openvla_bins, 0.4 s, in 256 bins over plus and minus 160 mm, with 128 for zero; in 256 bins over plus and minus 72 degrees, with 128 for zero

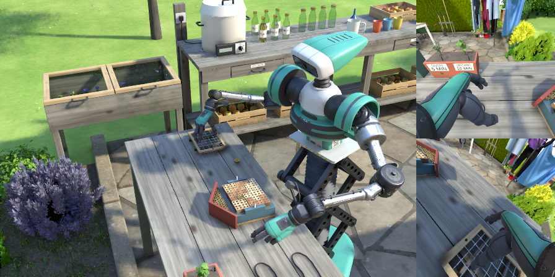R -6 -9 2291, 16 91 38, -77 36 -52, 96, tips 15 -11 123, 24 103 125, 7 104 125, -10 40 66, -21 40 59. L 200 336 1595, -30 48 83, 82 -32 48, 73, tips 15 -2 124, 24 -91 126, 6 -91 125, -10 -40 66, -21 -39 59. Base. Camera 1263, -4 -85 -52

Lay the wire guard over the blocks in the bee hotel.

114 124 162 140 146 146 255 128 128 128 128 128 128 128 128 128 128 128 128 128 128 128 129 131 122 129 127 129 195 128 128 128 128 128 128 128 128 128 128 128 128 128 128 128 128 128 128
